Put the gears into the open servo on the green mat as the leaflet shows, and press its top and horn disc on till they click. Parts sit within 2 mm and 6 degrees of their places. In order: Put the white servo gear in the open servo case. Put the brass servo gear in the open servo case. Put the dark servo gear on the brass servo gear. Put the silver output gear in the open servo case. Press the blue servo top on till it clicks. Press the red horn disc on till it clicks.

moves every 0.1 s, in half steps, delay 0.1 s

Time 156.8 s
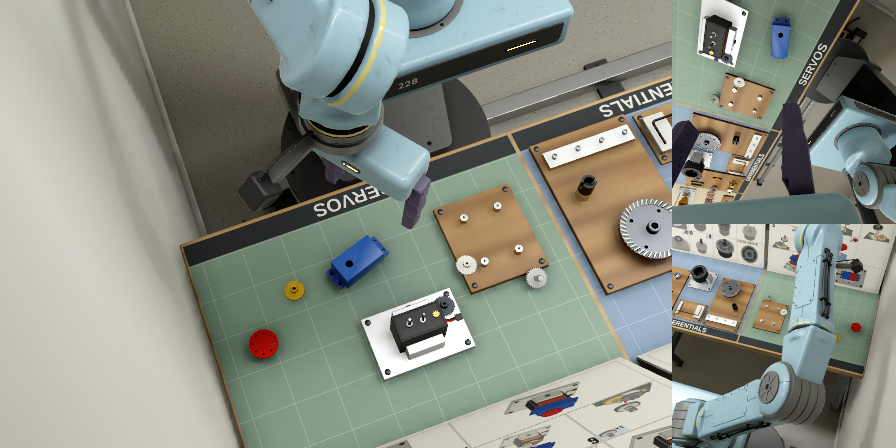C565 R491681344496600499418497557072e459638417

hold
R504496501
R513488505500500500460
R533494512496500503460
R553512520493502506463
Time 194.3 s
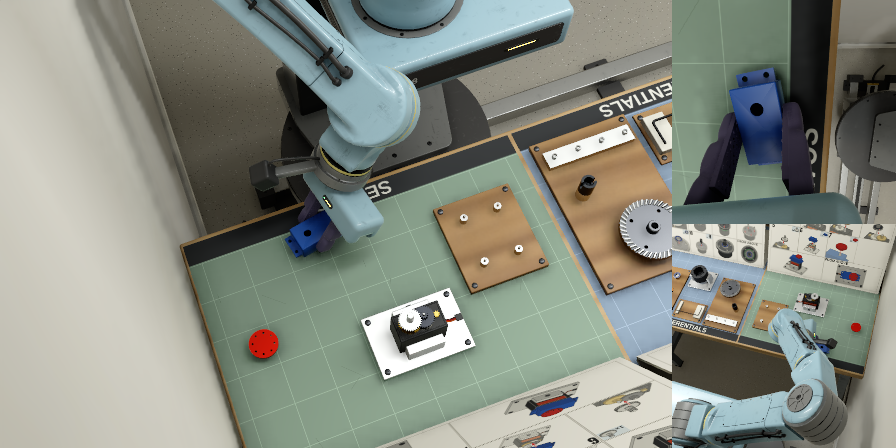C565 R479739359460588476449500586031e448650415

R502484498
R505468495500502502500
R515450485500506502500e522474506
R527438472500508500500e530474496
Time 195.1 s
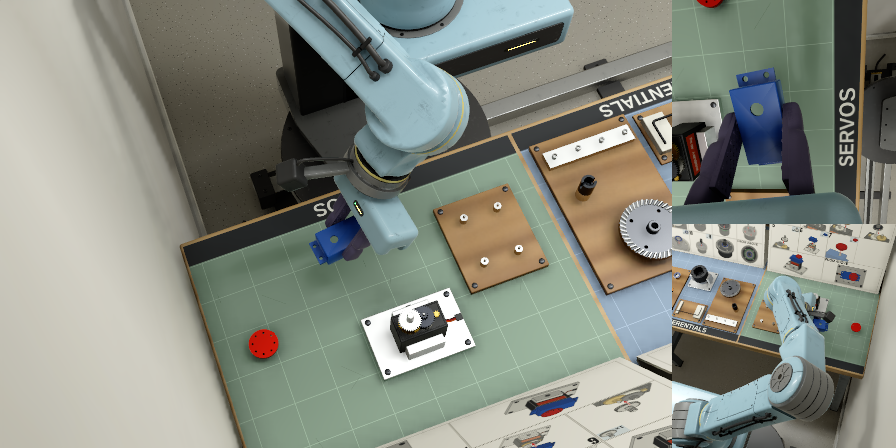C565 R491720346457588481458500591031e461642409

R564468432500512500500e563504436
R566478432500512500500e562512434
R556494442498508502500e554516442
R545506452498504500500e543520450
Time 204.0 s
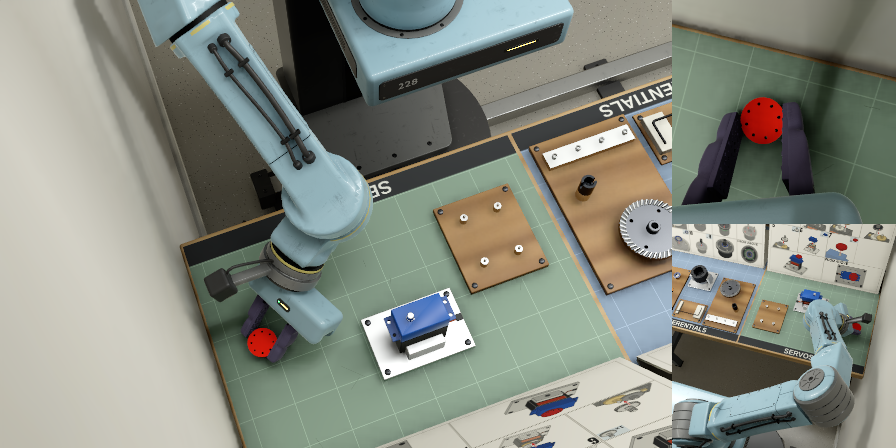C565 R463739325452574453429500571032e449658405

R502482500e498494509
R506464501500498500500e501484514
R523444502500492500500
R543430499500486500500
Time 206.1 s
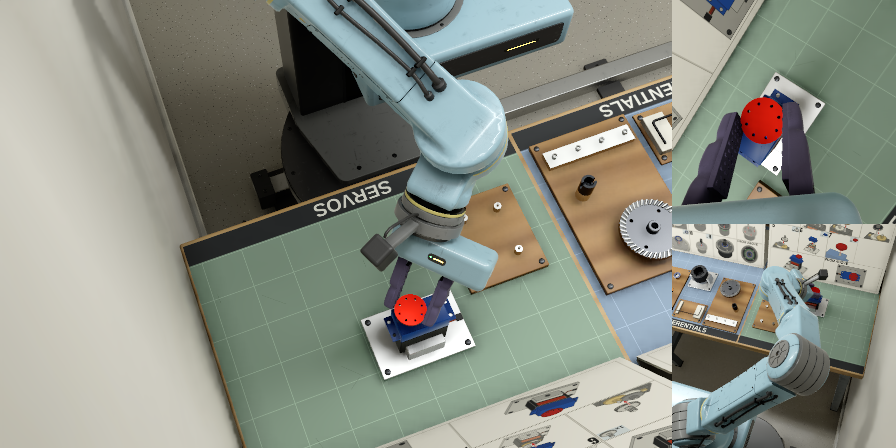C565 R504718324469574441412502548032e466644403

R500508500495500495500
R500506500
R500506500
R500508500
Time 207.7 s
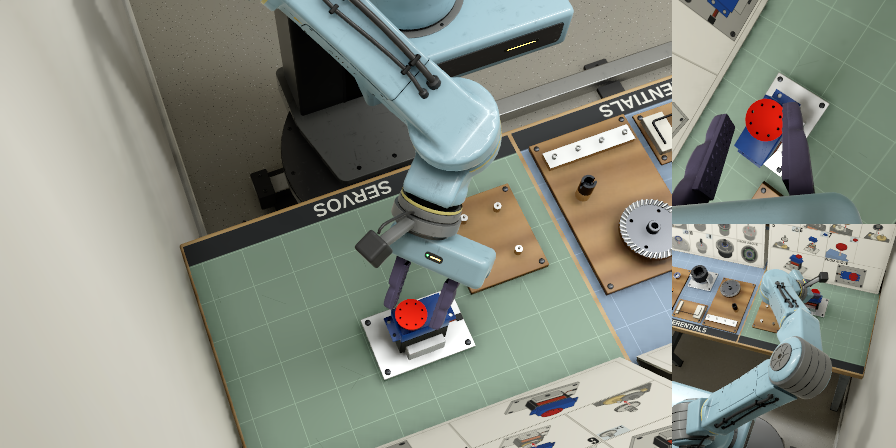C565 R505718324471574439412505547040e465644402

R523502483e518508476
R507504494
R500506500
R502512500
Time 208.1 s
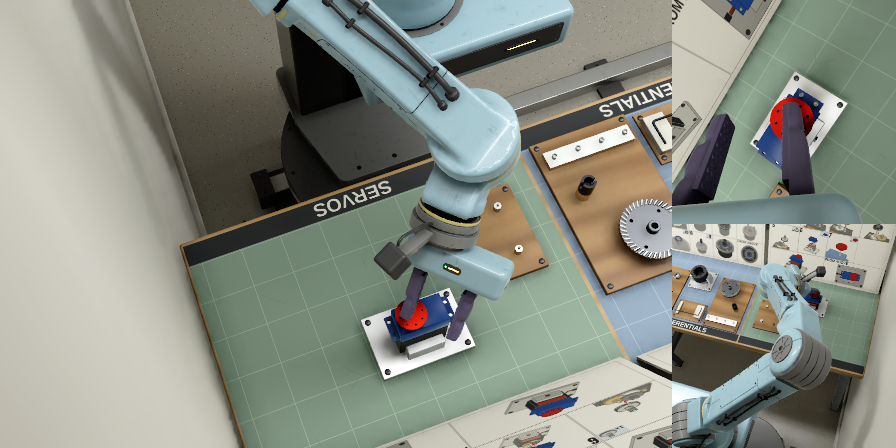C565 R508719321471574439412504548040e467646399

R500514500
R500520500
R500524500
R500526500
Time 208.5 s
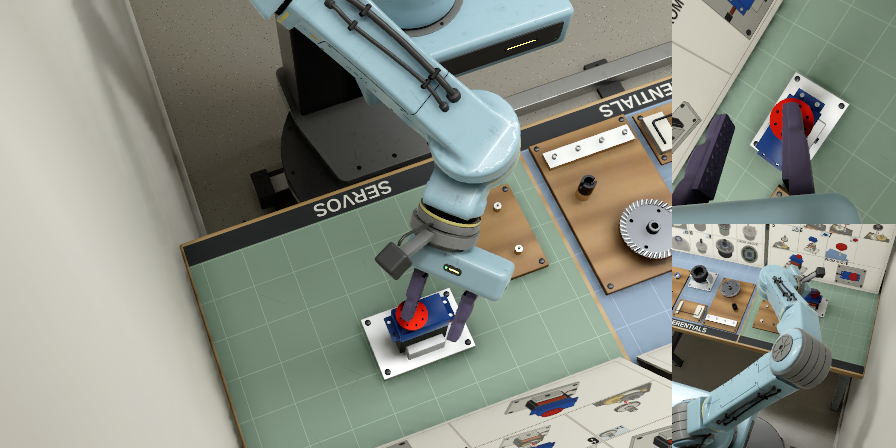C565 R508719321470572438412505547040e468646399

hold
hold
R498518500
R498508500
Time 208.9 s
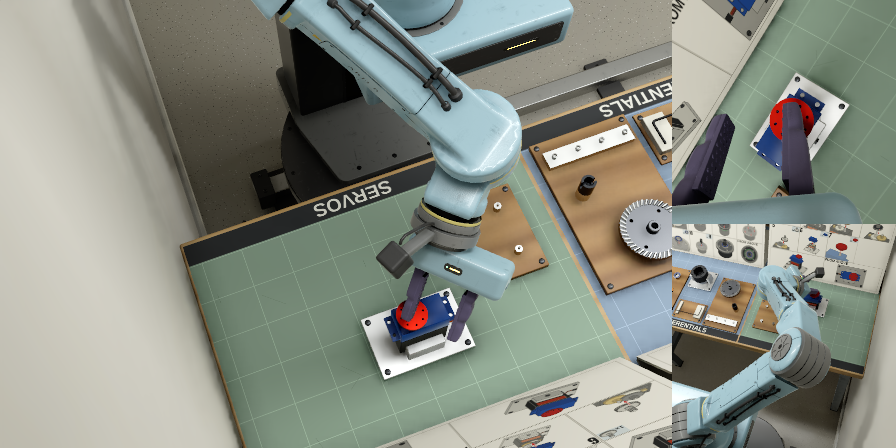C565 R508719321470572438412504547040e468645399

R500502500
R498496502
R482494514e483498516
R468498523e473496526
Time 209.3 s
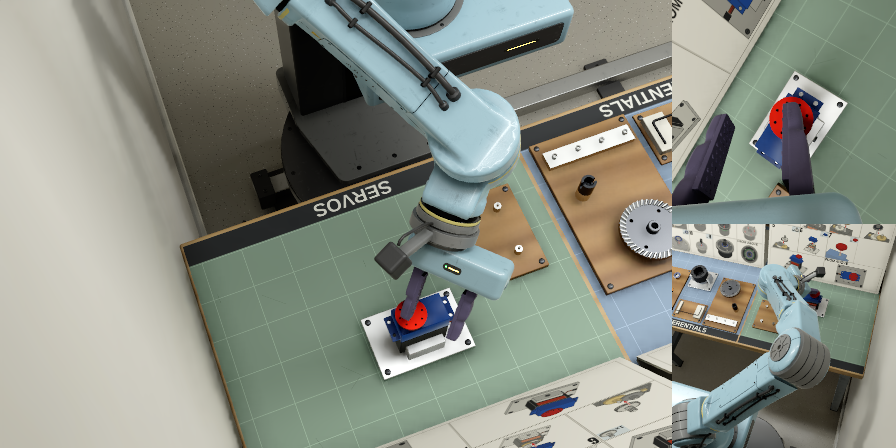C565 R506718323471573439412504548040e467645401

R473508518e481500516
R493514506e494506499
R502514500e500508492
R502510498e502506491
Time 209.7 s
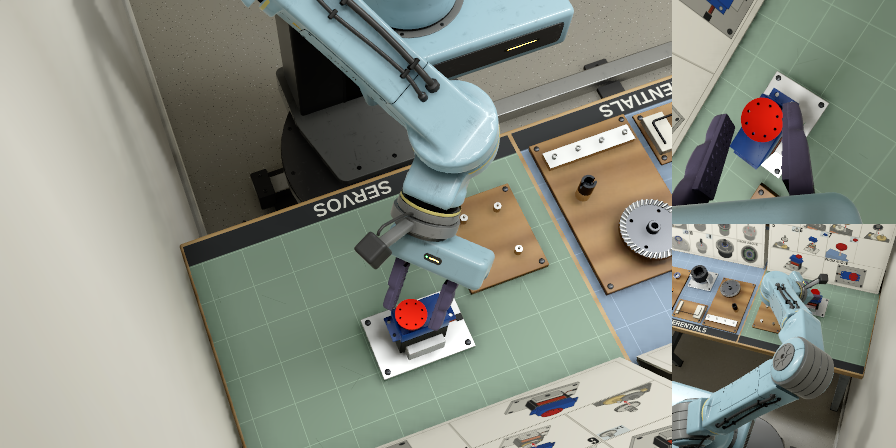C565 R504720325471574439412504548040e464645402

R502506498e503504493
Re502502498
hold
R500500500500500500460
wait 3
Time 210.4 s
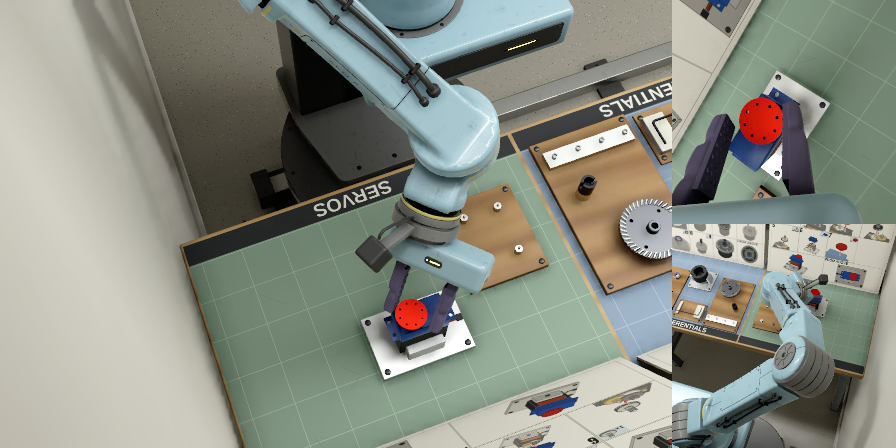C565 R504721324471574439412504548040e464646402

hold
hold
hold
hold
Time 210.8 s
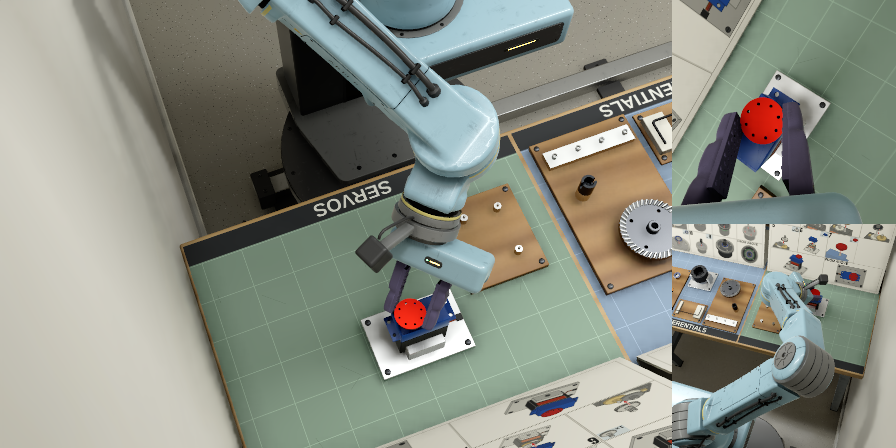C565 R504721324471574439412504548032e464646402

hold
R502496500
R502494500
R500492500
R500494500
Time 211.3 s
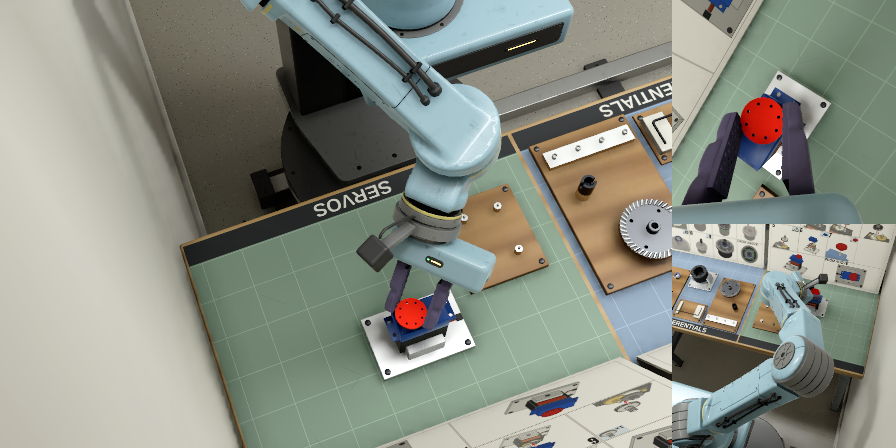C565 R504720324471574439412504548032e464645402

R500496500
hold
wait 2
R500498500
hold
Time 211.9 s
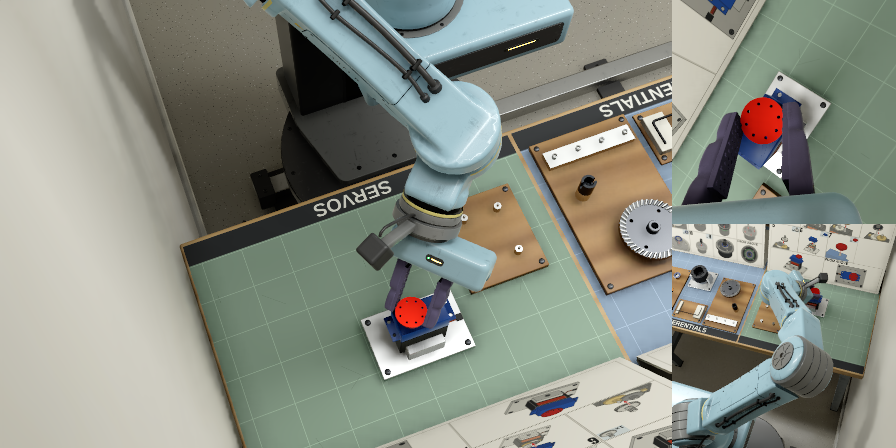C565 R504719324471574439412504548032e465645403

hold
hold
R500496500
R500494500
hold
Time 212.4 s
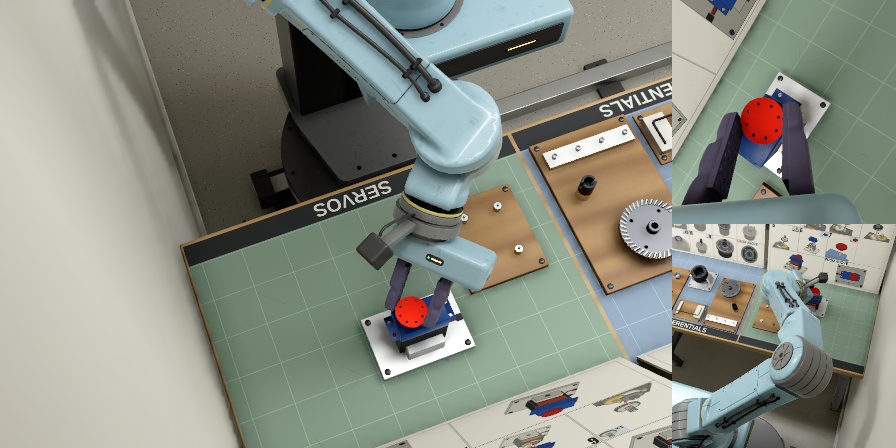C565 R504718324471574439412504548032e465644403

R500498500
R500498500
hold
hold
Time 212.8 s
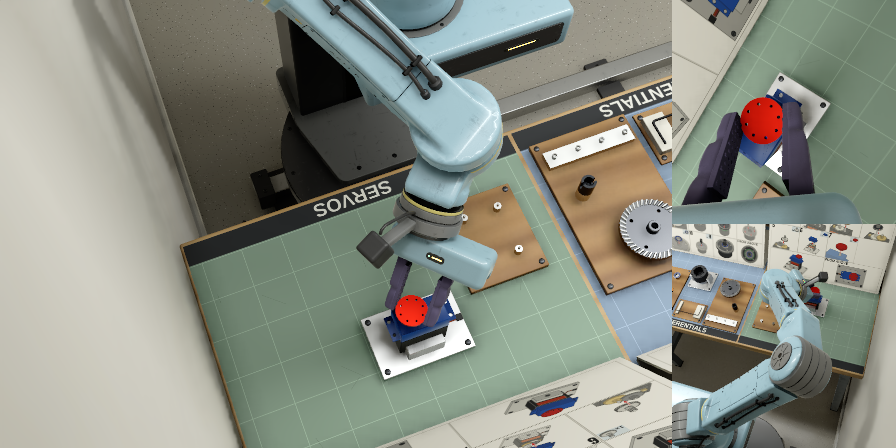C565 R504718324471574439412504548032e465644403

R500502500500502500500
R500506502498504500500
R500508500
R500506500
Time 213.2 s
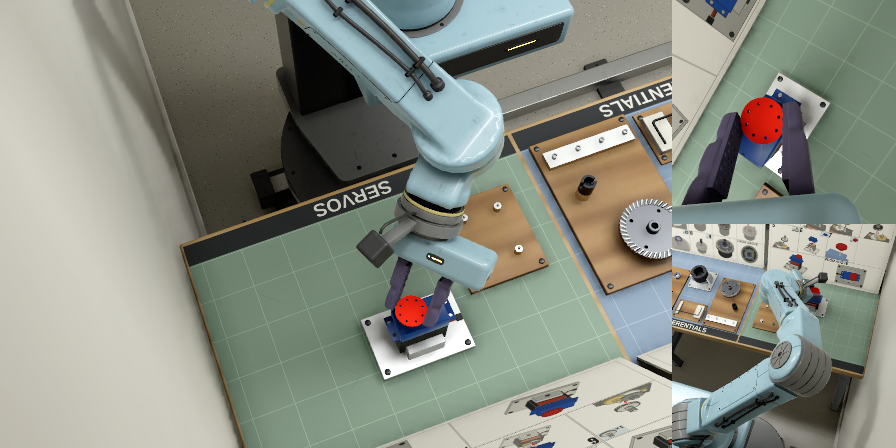C565 R504719324469573439413505549032e465644402

R500506500
R500508502
R498508500
R498506500500500498510
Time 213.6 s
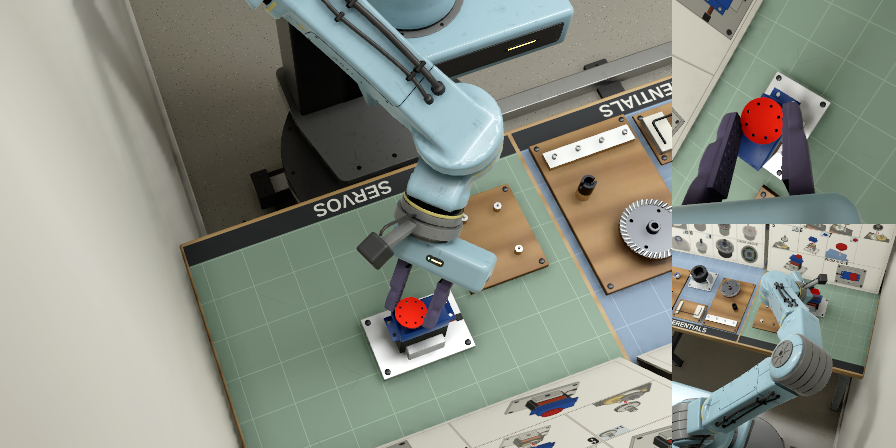C565 R504721325469573439413505549032e465645402

R500502500500500498508
hold
hold
hold
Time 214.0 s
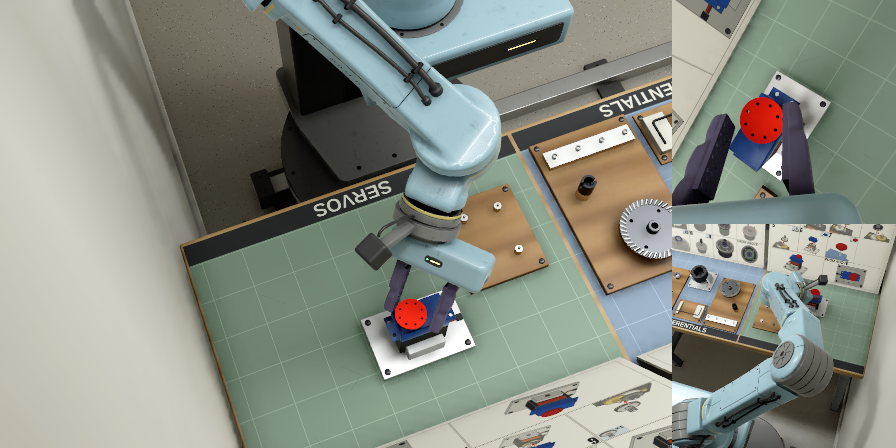C565 R504721325470573439413505549040e465645402

R498496500
R496492501e495500505
R498486500e495498507
R504484497e503494505
R518488488e514498491
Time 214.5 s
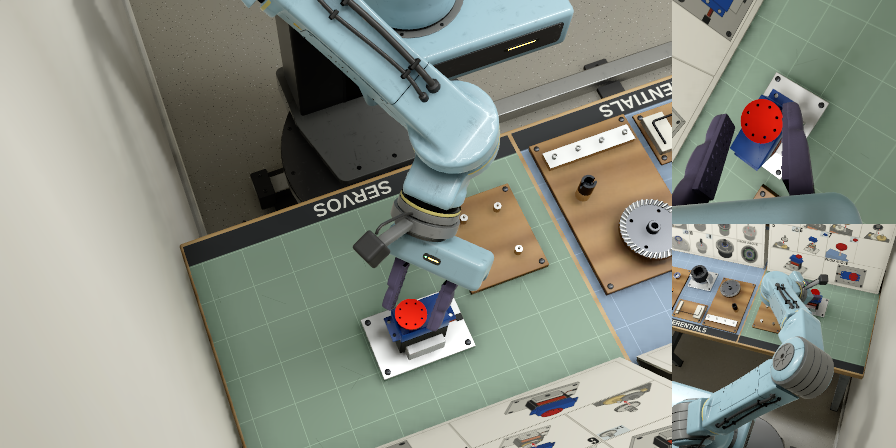C565 R504718324470573439413506549040e464644403

R531496480e522504475
R523502483
R507504494
R500508498
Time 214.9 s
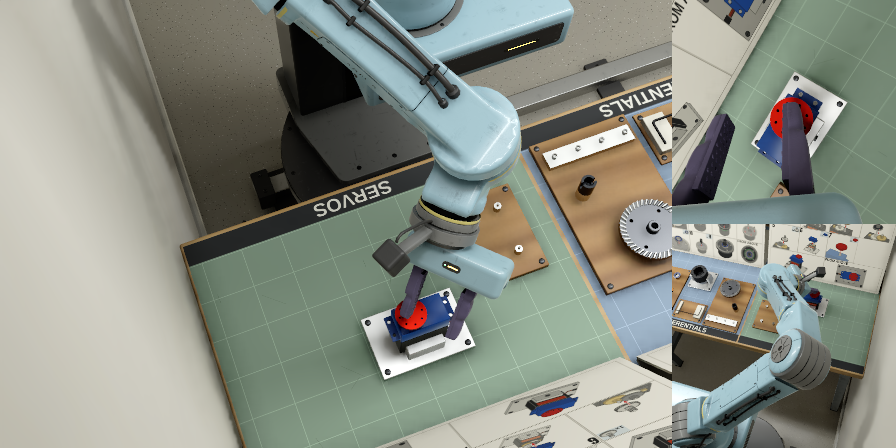C565 R508718321470573439413505549040e468645399

R500512500
R500516500
R500522500
R500526500
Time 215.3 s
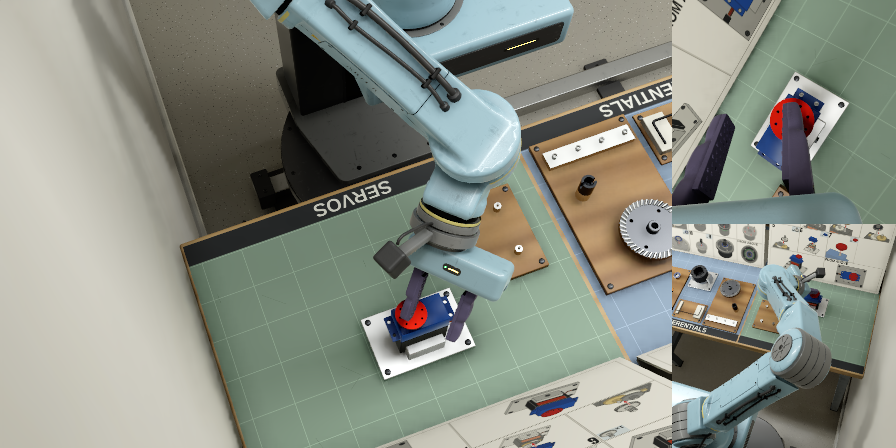C565 R508719321470572438413506549040e468646399

R498528500504500499500
hold
R498526500
R498518500
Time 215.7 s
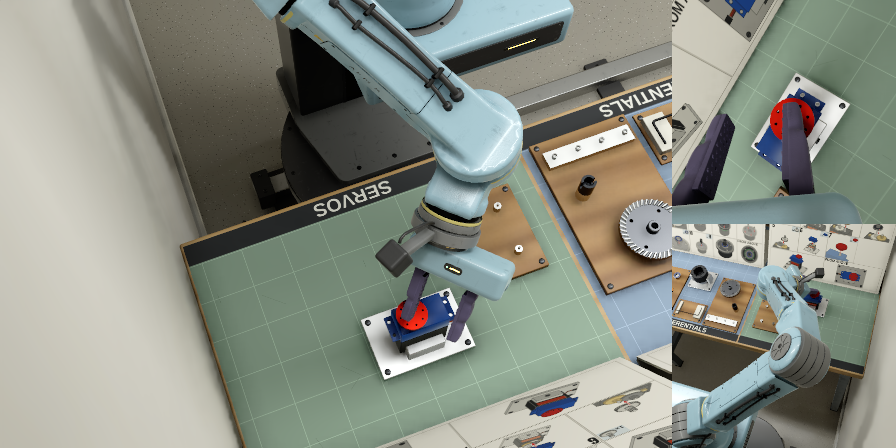C565 R508719321469571437413505549040e468645398

R498508500
R498502500
R496496503e491502506
R482494514e481498518
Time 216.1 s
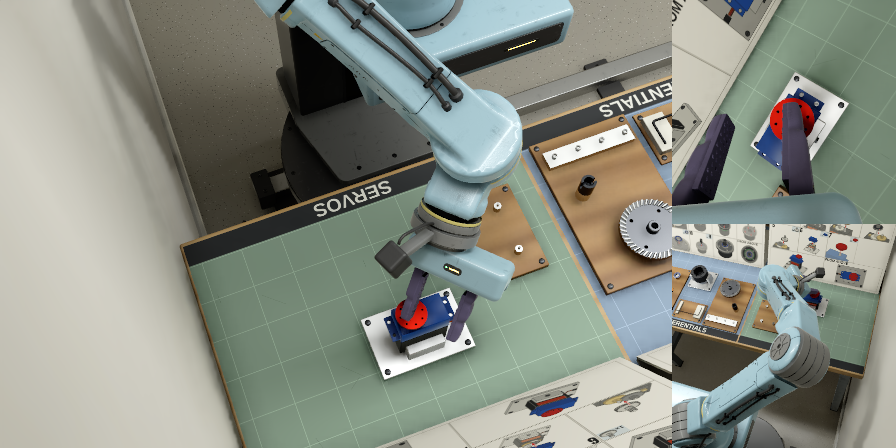C565 R508719321470573439413505549040e468645400

R468498523e475494528
R475508517
R493516504
R502516500
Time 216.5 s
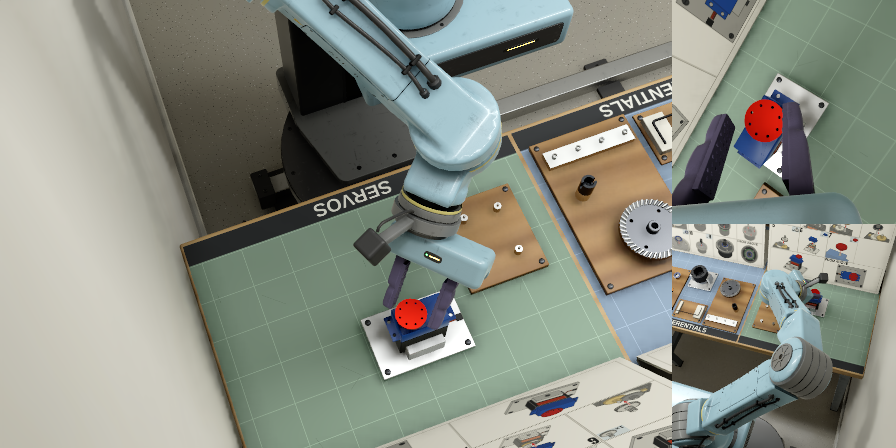C565 R503720325470573439413505549040e464645403

R504510499
R504506499
hold
hold
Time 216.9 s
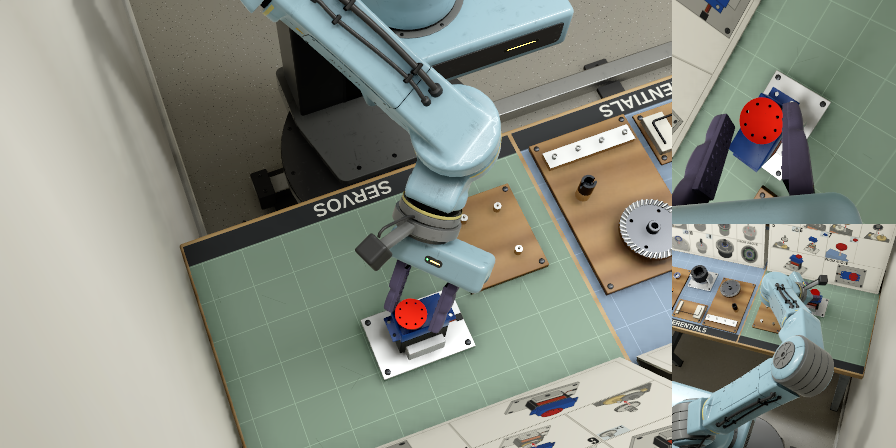C565 R504721325470573439413505549040e465646402

R500500500500500500460
hold
hold
hold
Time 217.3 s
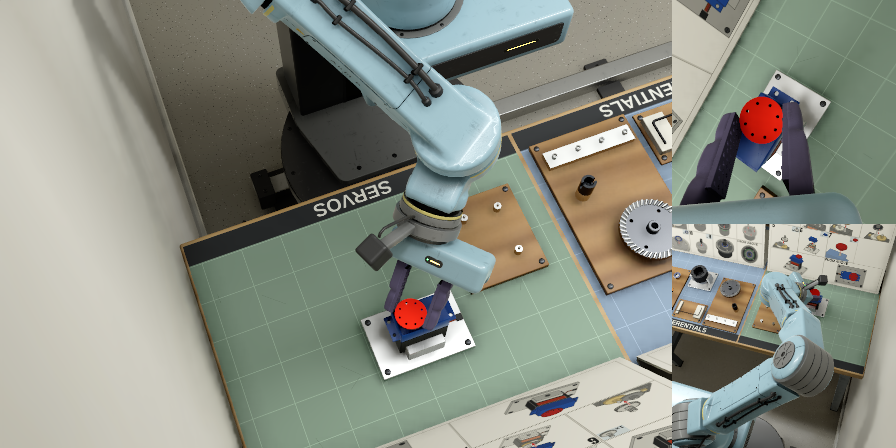C565 R504721325470573439413505549033e465646402

hold
hold
hold
R500496500
R500494498
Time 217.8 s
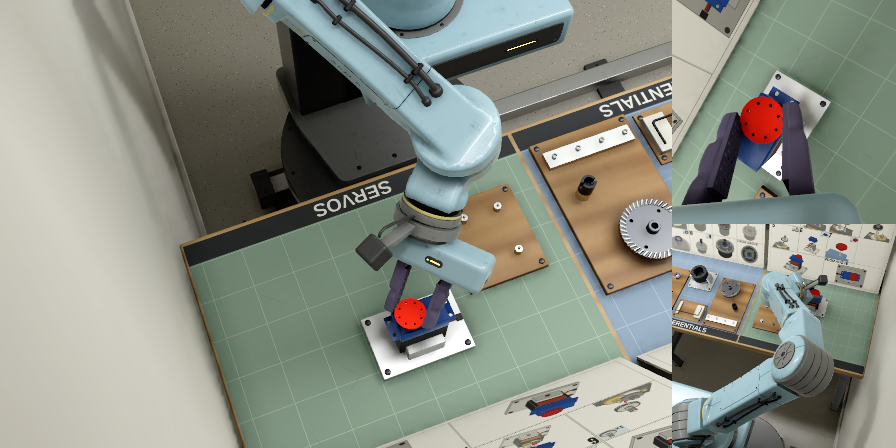C565 R504721325470573439413505549032e465645402

R500492500
R500494500
hold
hold
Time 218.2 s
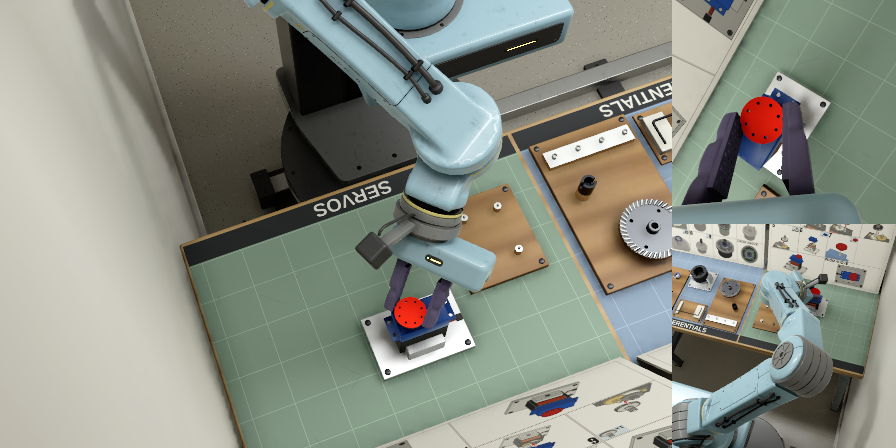C565 R504720324470573439413505549032e465645402

hold
R500498500
R500496500
hold
hold
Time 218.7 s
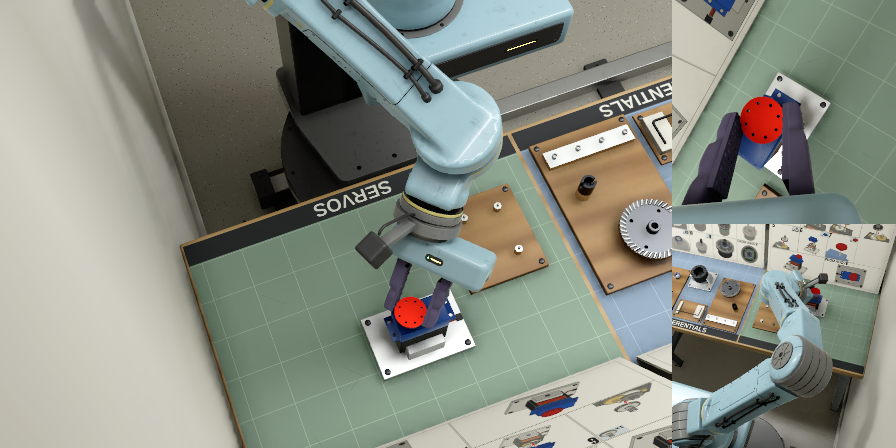C565 R504719324470573439413505549032e465645403

hold
R500498500
R500496500
R500494500
hold
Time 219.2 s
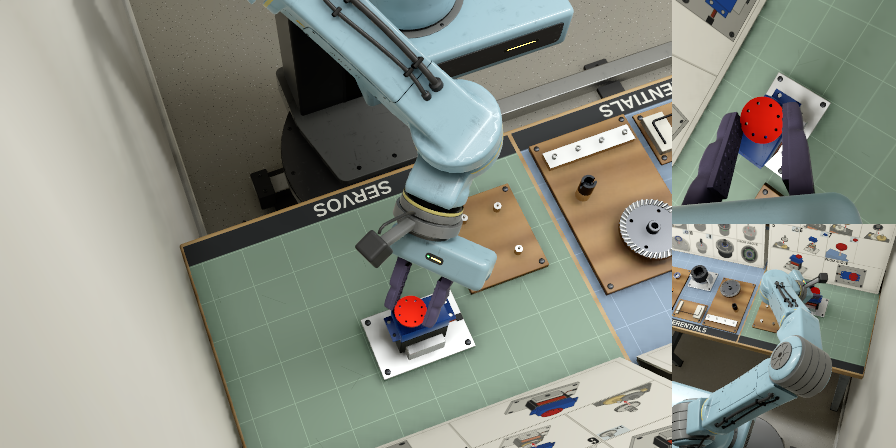C565 R504718324470573439413505549032e465644403

hold
R500500500
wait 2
R500504500
R500506502498500500500
R502506502
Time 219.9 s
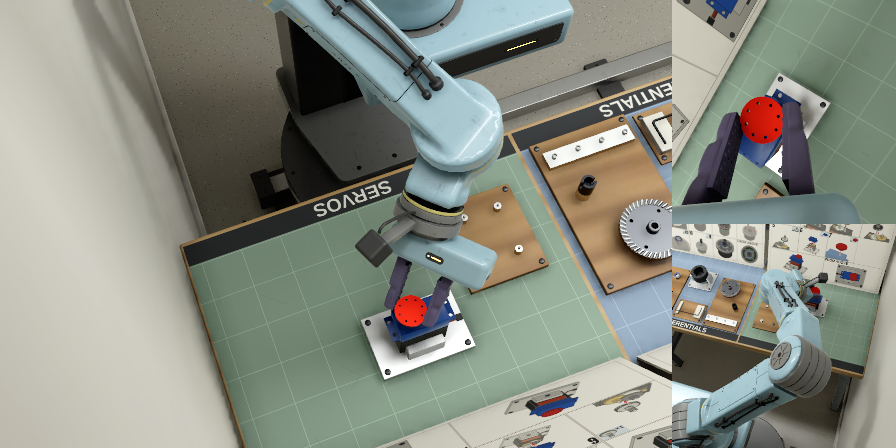C565 R504719325470573438413506549032e465644403

R502506500
R500508500
R498508500
R500506500e491510496
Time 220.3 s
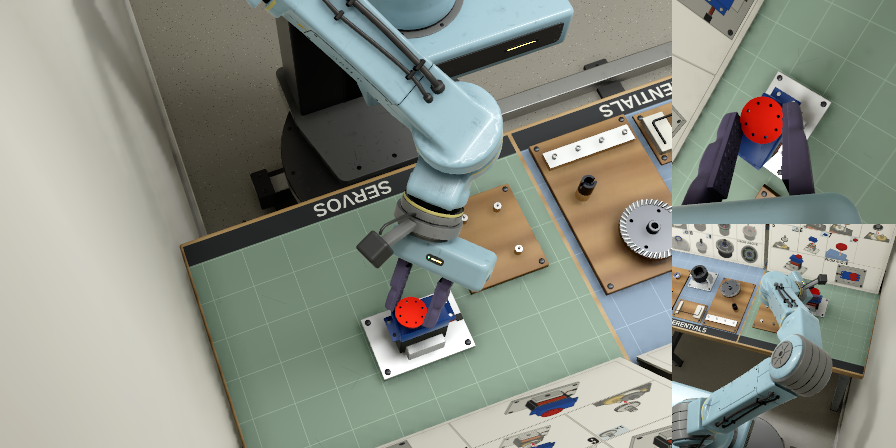C565 R504720325470573438413505549032e465645402

R500506500500500498510e491510496
R500504500500500498508
hold
hold
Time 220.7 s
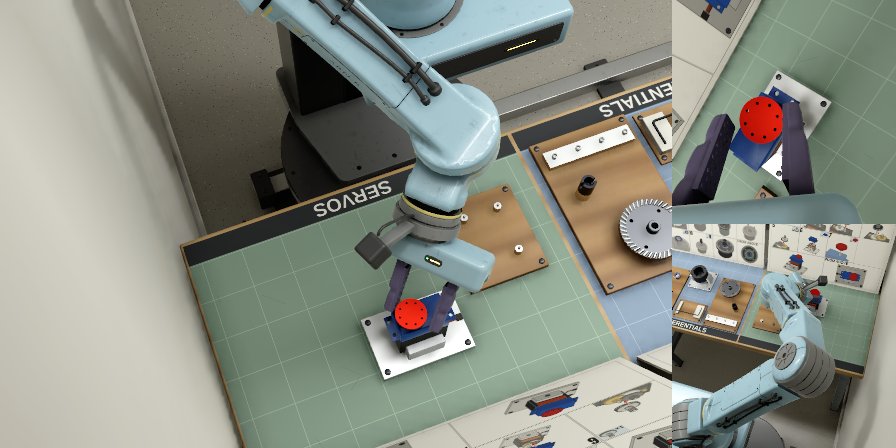C565 R504721325470573438413506549040e464646402

hold
R498496500
R496490501
R498484500
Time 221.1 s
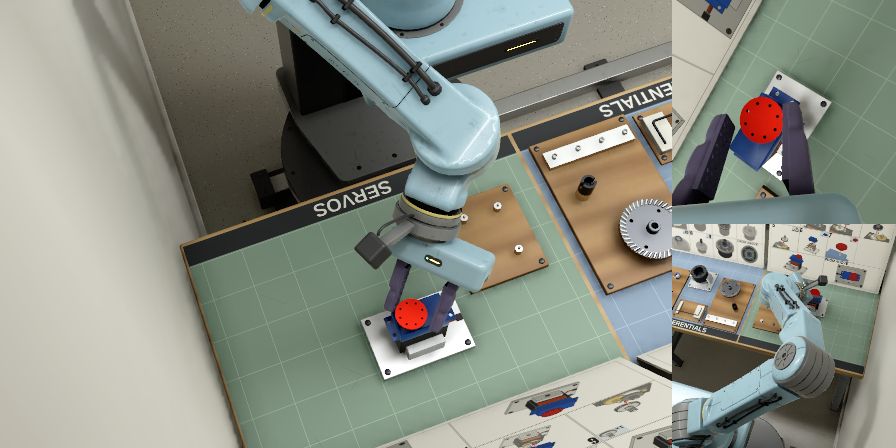C565 R504720325470573438413506549040e464645402

R502482498
R516488487
R530496478
R525502483
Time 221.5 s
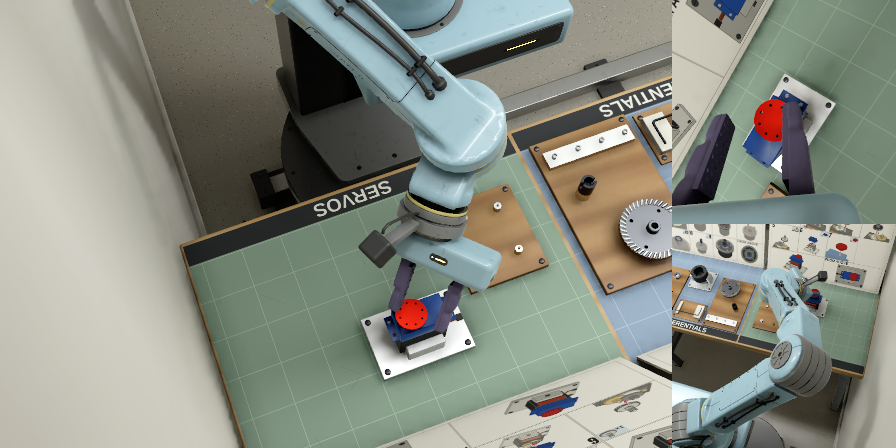C565 R507718322470573438413506549040e467645401

R509504494
R498506500
R500512500
R500516500e494514491
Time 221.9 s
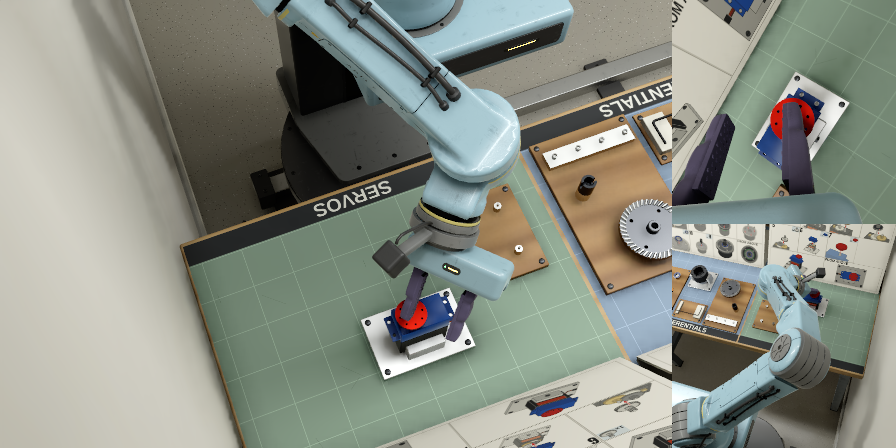C565 R508719321470573438413506549040e468645399

R500524500
R500528500
R498530500
R498530498
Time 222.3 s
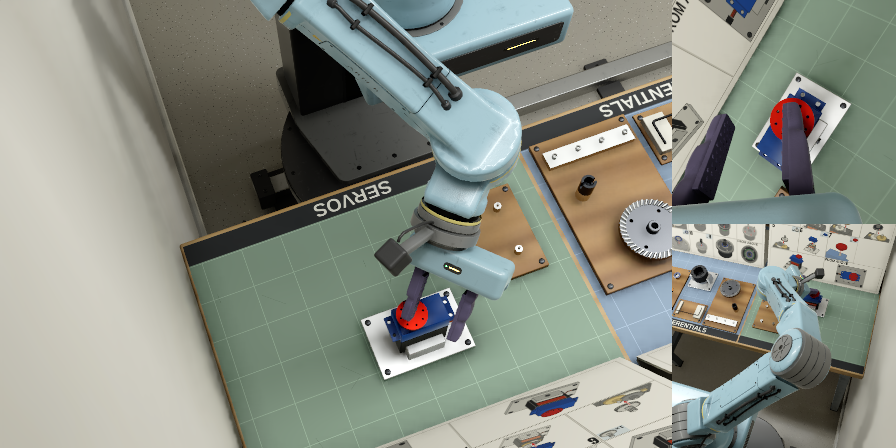C565 R508719321470571436413507549040e468646399

R498530498506500499500
R496530501
hold
R498530498
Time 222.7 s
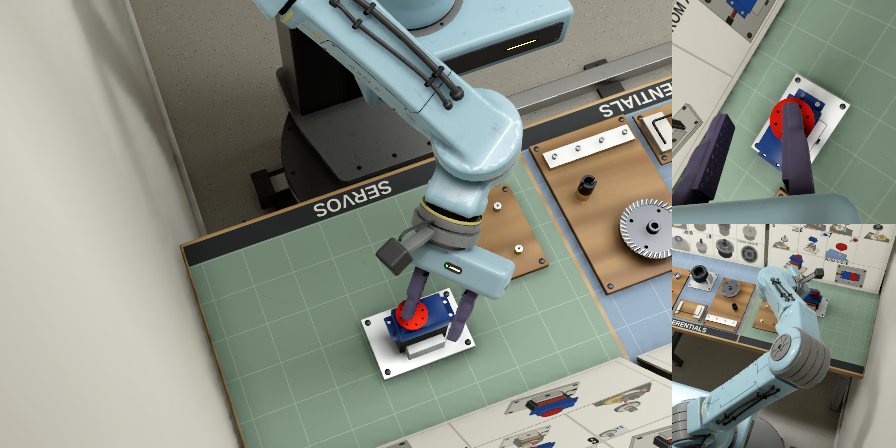C565 R508719321469571436413506548040e468646399

R501530496
R499530496
R495530497
R496530501
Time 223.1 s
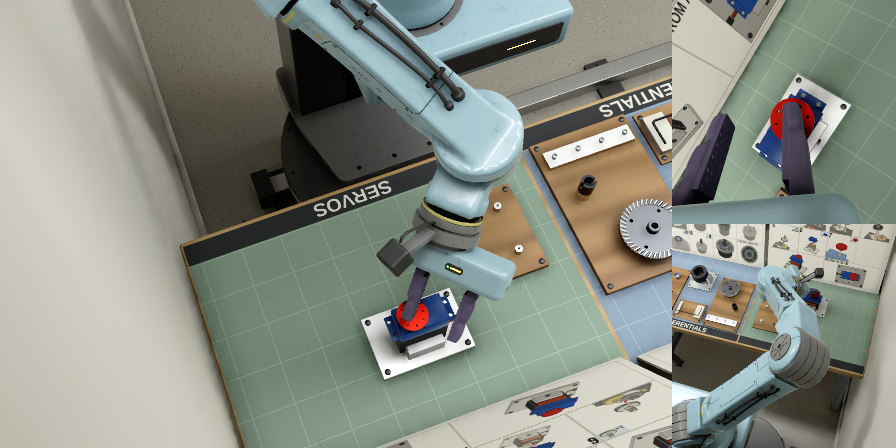C565 R508719321469571436413506549040e468646399

R501528504
R500518502
R498508500
R498502498
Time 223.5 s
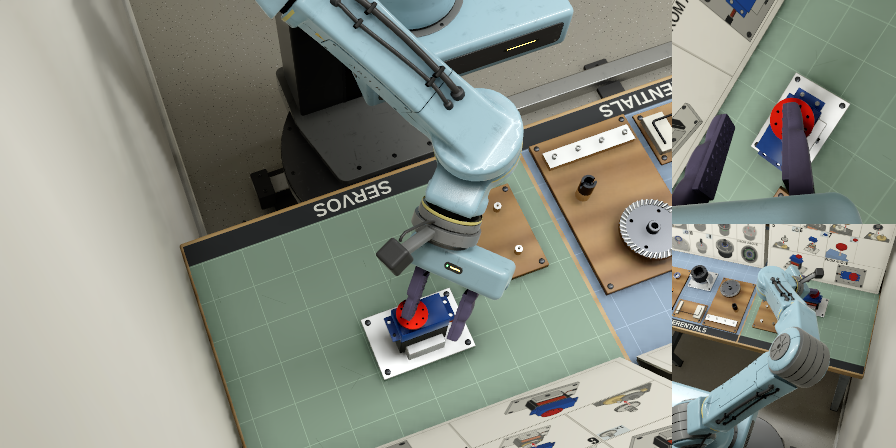C565 R508719321470572437413506549040e468645399

R496496501e489502504
R482494514e479498517
R468498525
R477510519
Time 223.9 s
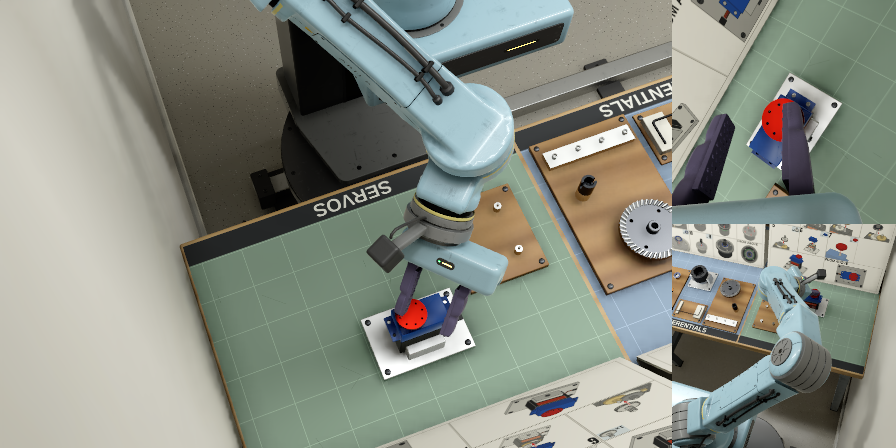C565 R504718325470573438413506549040e465644403

R493518506
R502518498
R502512498
hold
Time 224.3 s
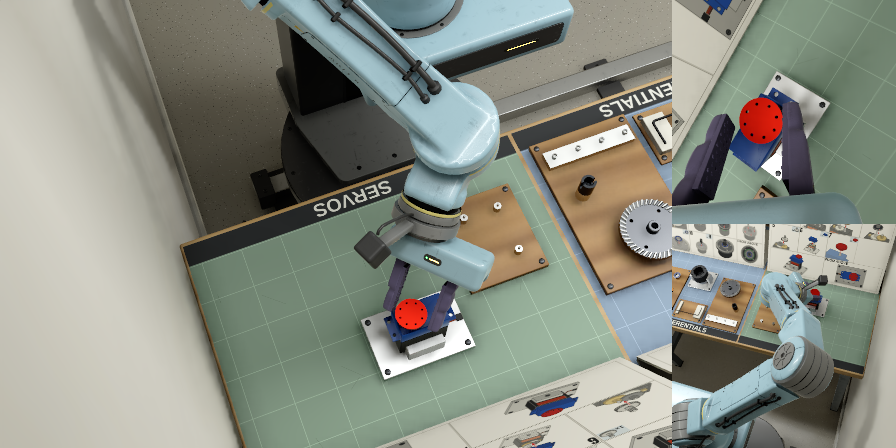C565 R504721325470573438413506549040e464646402

R502502500
R502500500500500500460
hold
hold
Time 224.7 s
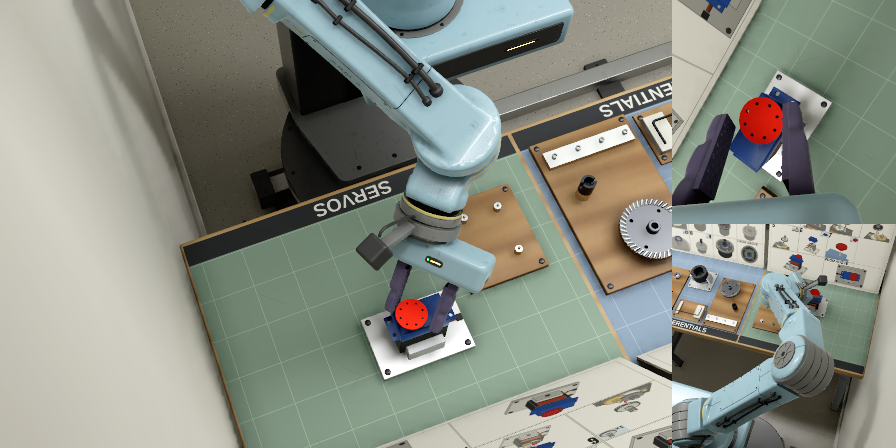C565 R504721324470573438413506549034e465646401

hold
hold
hold
hold
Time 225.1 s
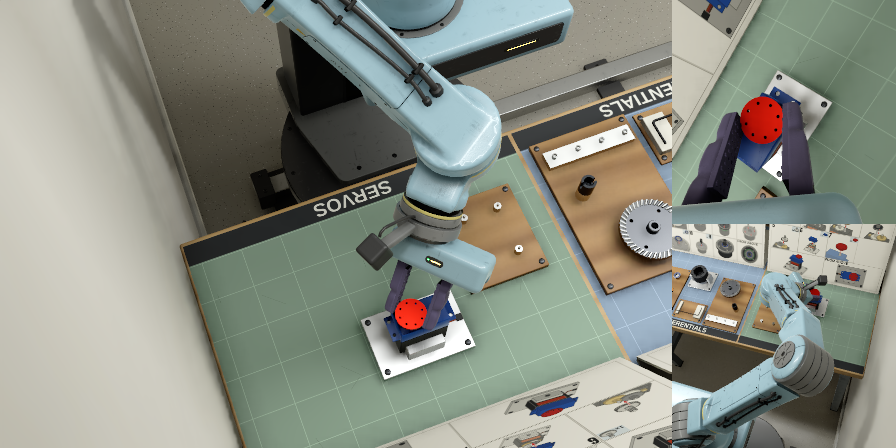C565 R504721324470573438413506549032e465646402

R500498500
R500494500
R500492500
R500494500
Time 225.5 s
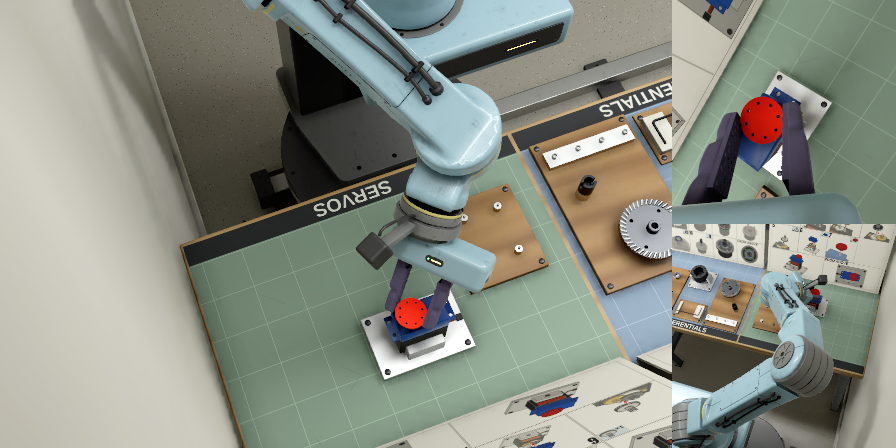C565 R504720325470573438413506549032e465645402

R500496500
hold
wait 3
R500498500
hold
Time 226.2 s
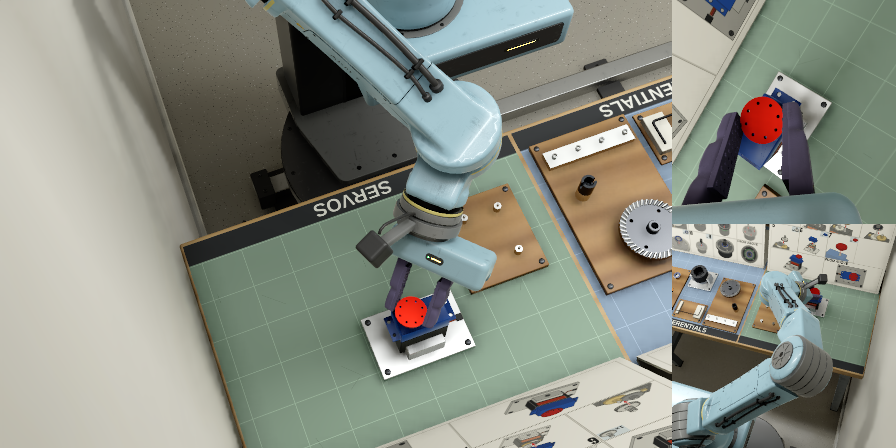C565 R504720324470573438413506549032e465645402

hold
hold
R500498500
R500494500
R500494500
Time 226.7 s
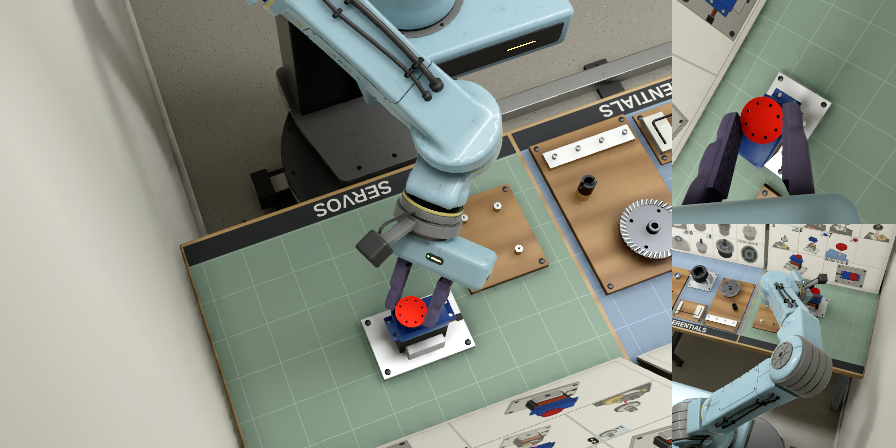C565 R504719324470573438413506549032e465644403

hold
R500500500
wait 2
R504498507
R507496517
R513496524e500494508
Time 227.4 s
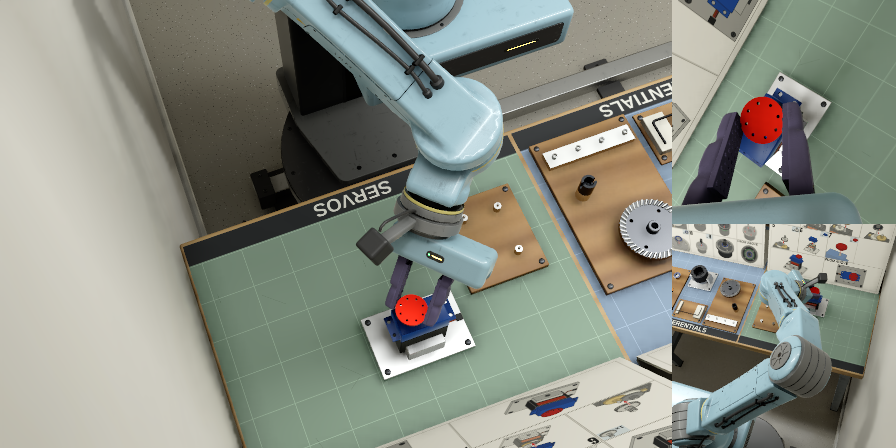C565 R505718326470573438413506549032e465643404

R513496526
R510498520
R507500513
R505502505
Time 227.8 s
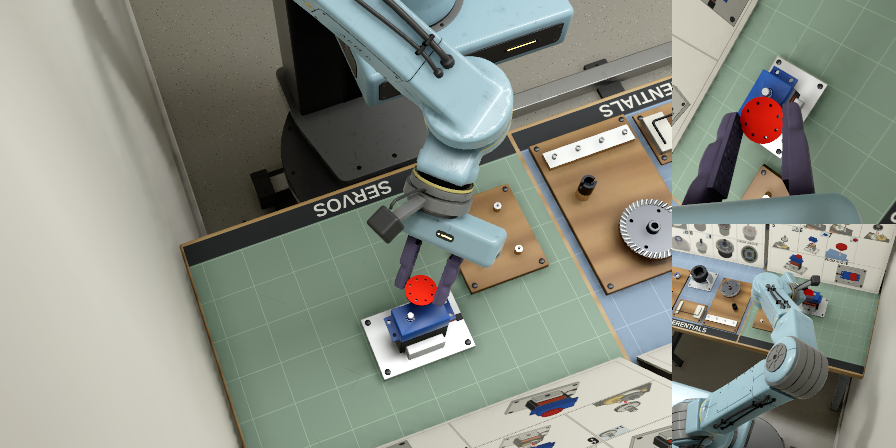C565 R507717330470573438413506549032e466642405

R502500502
hold
hold
R496500493
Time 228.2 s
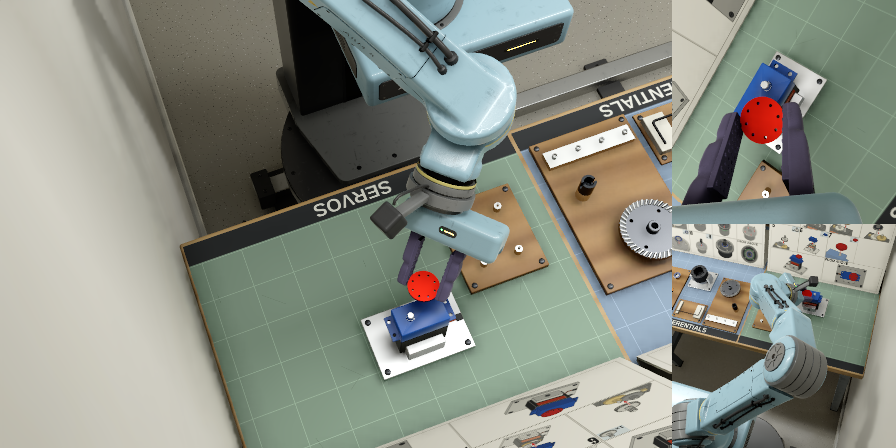C565 R508718331470573438413506549032e466642405

R491500486
R487502478
R487502474
R489504478
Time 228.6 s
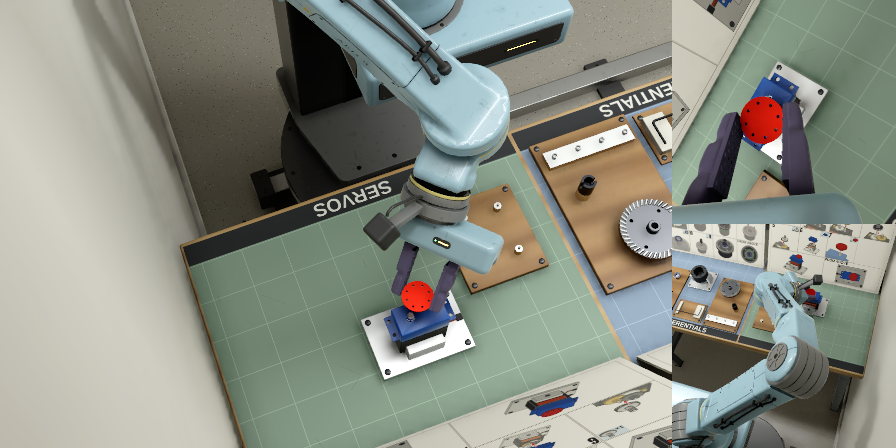C565 R505718326470573438413506549032e465643404

R493504485
hold
hold
hold
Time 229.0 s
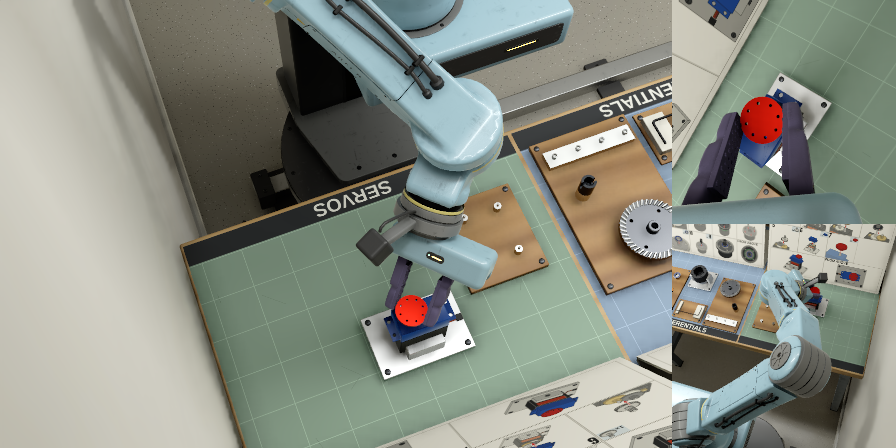C565 R504718324470573438413506549032e465644403

R500504500497500496500
R498506500497500495500
R498506500
R500506500
